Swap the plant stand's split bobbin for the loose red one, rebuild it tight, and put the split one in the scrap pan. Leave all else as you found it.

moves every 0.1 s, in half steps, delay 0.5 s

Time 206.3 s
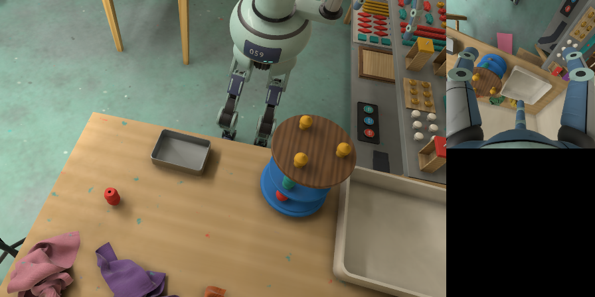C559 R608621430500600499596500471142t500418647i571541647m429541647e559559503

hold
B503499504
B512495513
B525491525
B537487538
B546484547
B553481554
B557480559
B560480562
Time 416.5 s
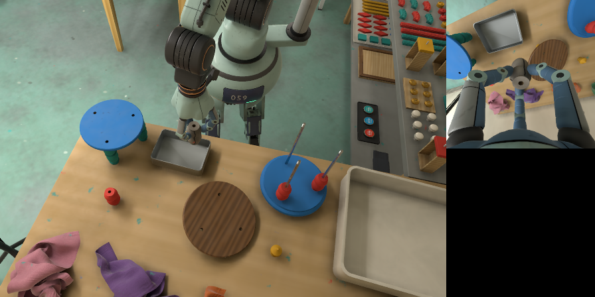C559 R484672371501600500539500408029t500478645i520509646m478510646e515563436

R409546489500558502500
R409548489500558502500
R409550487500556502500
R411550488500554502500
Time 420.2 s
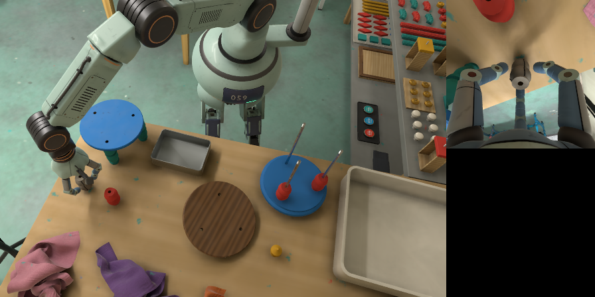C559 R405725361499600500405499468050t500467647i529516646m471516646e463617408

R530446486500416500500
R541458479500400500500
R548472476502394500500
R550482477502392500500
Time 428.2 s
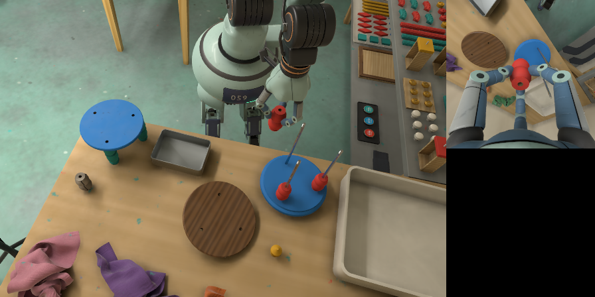C559 R545653376499600498599501513029t500478646i519512646m480511646e528557456

R504522501i495495498
hold
hold
hold
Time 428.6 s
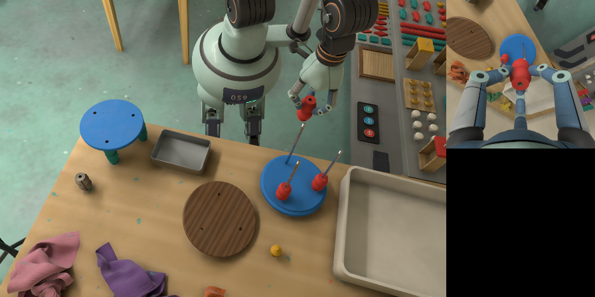C559 R560653382499600499598501522029t500479646i519512646m480511646e529557455

R500504498
R501510496
R500510498
R500508500
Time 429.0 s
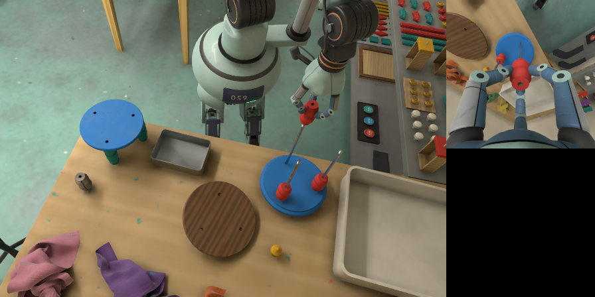C559 R561657382500600499597500522029t500478647i520511646m480511646e529558454

R500508500
R500508500
hold
hold
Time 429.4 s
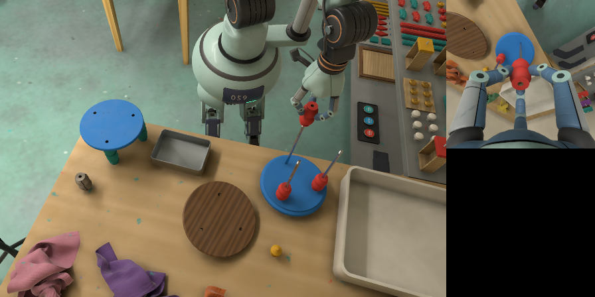C559 R561659381500600499597500522029t500478647i520511646m480511646e529558453

hold
R500522500
R500548500
R500562500
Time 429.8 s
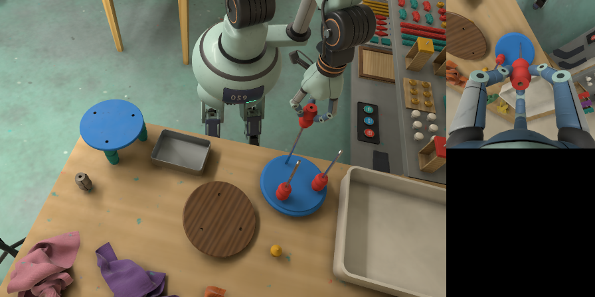C559 R561660381500600499597500522029t500478647i520511646m480511646e530558453

R498566500500500498500
R498564502504498486500
R496554501508500475500
R494546499509500467500
R492542499507500463500i495497498m507493496
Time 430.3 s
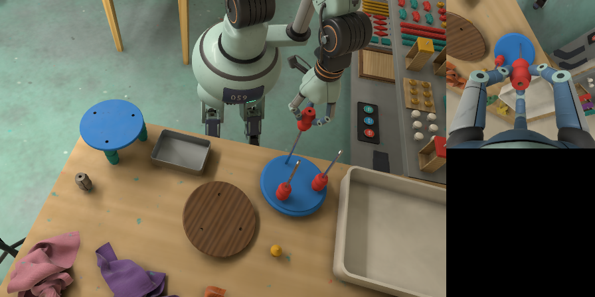C559 R561667381500600499597500522029t500478647i520511646m480511646e532559448

R492540499507500463500
R494540499509500463500
R494540497509500461500t500504499i496499499m508495497
R494542497507500463500t500503499i498500499m508496497
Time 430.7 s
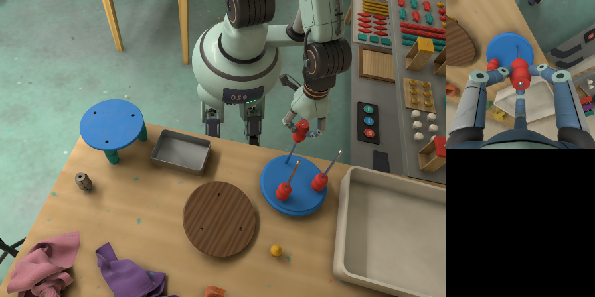C559 R561680381513599503597487522029t500479646i520511646m479511647e532561441

R496548497507500467500
R496552497506500473500i496499498m509495496
R498560500502500482500i495498498m510495496
R502568500t499504499i493497498m511494495
